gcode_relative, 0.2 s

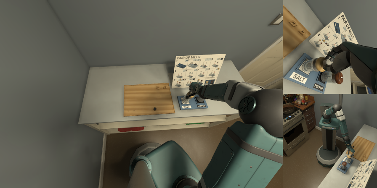R 492 394 183, 20 -11 -97, 52 86 1, 19, tips 15 28 124, 24 62 125, 7 63 126. Base. Head 62 62. Camera -30 230 885, 22 42 -88, 88 -47 0

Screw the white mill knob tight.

G91 G1 X1.0 Y-0.4 Z-0.2 A8.0 B11.0 C-17.9 S4.0
